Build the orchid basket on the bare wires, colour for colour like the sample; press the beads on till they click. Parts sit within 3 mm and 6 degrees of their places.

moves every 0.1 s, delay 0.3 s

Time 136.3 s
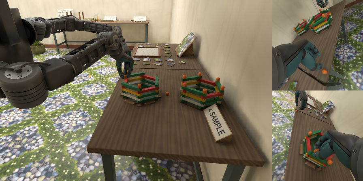C529 R487583450500600500560500580009t516533624i523556625m507558625r490543555e428547353 L481599551500600500439500579030t515476624i524431625m507431625r490460566e381534573

hold
hold
R497501502 L500512500501500500500
R494503504 L499523501
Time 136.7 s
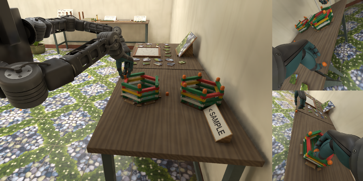C529 R487583450500600500560500580009t516533624i523556625m507558625r490543555e428547353 L480601557500600500438500578030t515476624i524431625m507431625r490460566e381534573

R494505503 L498528500
R497506501 L499523500
R500506500 L500517500
R501506500 L501512500
R501505500
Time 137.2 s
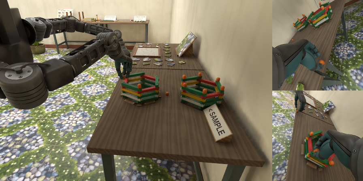C529 R485584451500600500560500580009t516533624i523556625m507558625r490543555e427548353 L480606557500600500438499578030t515476624i524431625m507431625r490460566e382535573

R500505500
R500505500
R500505500
L500500500
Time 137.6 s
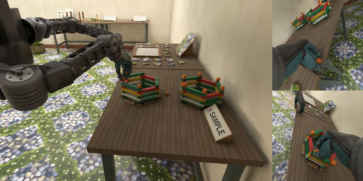C529 R485586451500600500560500580009t516533624i523556625m507558625r490543555e427549353 L480613557500600500438500578030t515476624i524431625m507431625r490460566e383537573

hold
hold
Rt500508498i499496499m499495498 Lt500496500i500504500m500505500
Rt501500500i500499500m500499500
